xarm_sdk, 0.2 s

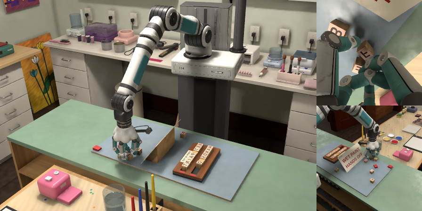R 679 -124 37, 0 0 -100, 85 -52 0, 30, tips 0 -37 147, -14 4 118, 9 13 146, -10 14 146, 20 7 91. Base. Camera 1795 496 927, -82 -34 -46, -37 93 -4
arm.set_servo_cartesian([678.8, -124.3, 36.6, 180.0, 0.2, 58.6])
arm.set_gripper_position(162)
arm.move_thumb(0.0, -37.1, 147.0)
arm.move_index(-13.9, 4.2, 118.4)
arm.move_middle(9.2, 12.7, 146.4)
arm.move_ring(-9.6, 13.5, 146.3)
arm.move_little(19.9, 7.0, 91.4)
base.move(0.0, 0.0, 0.0)

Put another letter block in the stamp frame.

arm.set_gripper_position(135)
arm.move_thumb(0.0, -34.1, 148.0)
arm.move_index(-16.7, 5.3, 114.8)
arm.move_middle(7.2, 10.7, 146.4)
arm.move_ring(-8.6, 11.5, 146.3)
arm.move_little(19.6, 6.6, 93.0)
base.move(0.0, 0.2, 0.0)
